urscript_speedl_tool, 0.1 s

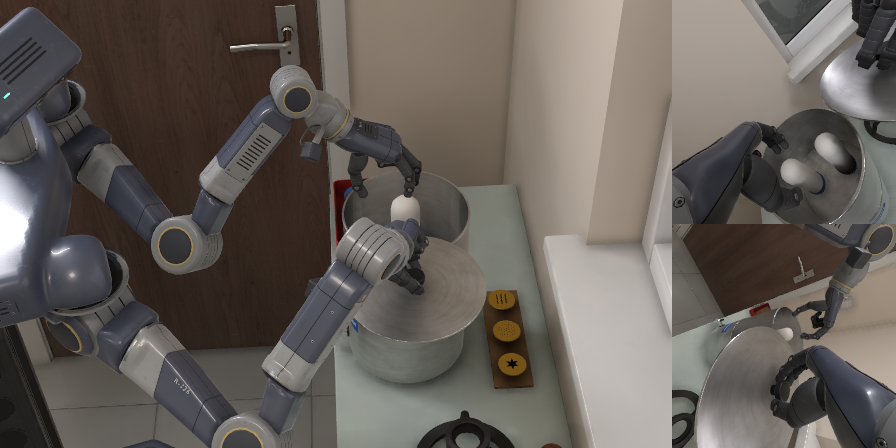R 54 1182 1111, 48 87 10, -21 1 98, 23, tips 15 27 124, 24 64 125, 6 66 125, -10 43 56, -22 41 51. L 20 1202 1332, 12 99 2, -99 12 6, 59, tips 15 -10 124, 24 -83 125, 6 -84 125, -10 -40 66, -22 -39 60. Base. Camera 1569, -4 69 72, 100 5 0

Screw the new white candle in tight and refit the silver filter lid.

speedl(in_tool([-0.056, 0.203, -0.014, 0.00, 0.02, -0.03]), a=5) # right
rq_move(231) # right
set_thumb([0.000, 0.000, 0.000]) # right
set_index([0.000, 0.000, 0.000]) # right
set_middle([0.000, 0.000, 0.000]) # right
set_ring([0.000, 0.000, 0.000]) # right
set_little([0.000, 0.000, 0.000]) # right
speedl(in_tool([-0.182, 0.119, -0.019, 0.38, -0.06, 0.06]), a=5) # left
rq_move(99) # left
set_thumb([0.000, 0.000, 0.000]) # left
set_index([0.000, 0.000, 0.000]) # left
set_middle([0.000, 0.000, 0.000]) # left
set_ring([0.000, 0.000, 0.000]) # left
set_little([0.000, 0.000, 0.000]) # left
set_base([0.000, 0.000, 0.00])
